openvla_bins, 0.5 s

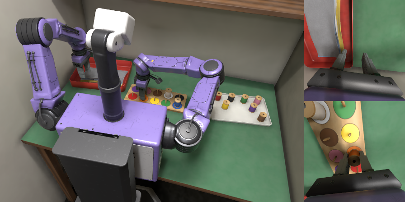R -45 -33 1240, -2 71 71, -26 68 -68, 33. L -355 -152 1230, -1 71 71, -31 67 -67, 48. Base. Camera 1699, 2 -70 -71

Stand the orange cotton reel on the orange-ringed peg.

128 129 129 128 128 128 116 128 128 128 128 128 128 130 128 128 128
